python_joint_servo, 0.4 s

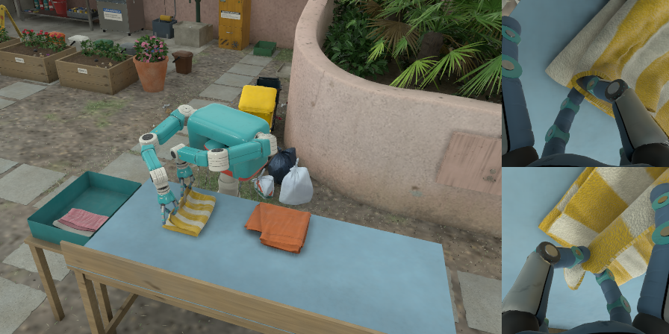R joints 86 15 -69 60 90 -81 -49, 539 41 869, -7 21 -98, -31 93 22, 2, tips 0 -3 119, 76 0 121, 0 12 121, -75 0 122. L joints 103 11 -88 95 102 -83 30, 327 -35 873, -7 18 -98, -32 93 19, 0, tips 0 6 125, 76 0 122, 0 -8 124, -83 0 119. Torso joints 393. Base. Camera 1569 1123 2095, -71 -44 -54, -56 83 5
right.servo_j([1.496, 0.270, -1.198, 1.042, 1.578, -1.407, -0.862])
right.gripper.move(0.002)
right.move_thumb(0.000, -0.003, 0.119)
right.move_index(0.076, 0.000, 0.121)
right.move_middle(0.000, 0.012, 0.121)
right.move_ring(-0.075, 0.000, 0.122)
left.servo_j([1.791, 0.189, -1.532, 1.653, 1.775, -1.457, 0.531])
left.gripper.move(0.000)
left.move_thumb(0.000, 0.006, 0.125)
left.move_index(0.076, 0.000, 0.122)
left.move_middle(0.000, -0.008, 0.124)
left.move_ring(-0.083, 0.000, 0.119)
torso.move(0.393)
base.move(0.000, 0.000, 0.000)

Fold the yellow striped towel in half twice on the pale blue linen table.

right.servo_j([1.494, 0.276, -1.197, 1.046, 1.578, -1.408, -0.864])
right.gripper.move(0.000)
right.move_thumb(0.000, 0.011, 0.109)
right.move_index(0.076, 0.000, 0.122)
right.move_middle(0.000, -0.014, 0.102)
right.move_ring(-0.076, 0.000, 0.122)
left.servo_j([1.793, 0.185, -1.530, 1.648, 1.776, -1.458, 0.531])
left.move_thumb(0.000, -0.020, 0.104)
left.move_middle(0.000, 0.028, 0.094)
left.move_ring(-0.085, 0.000, 0.117)
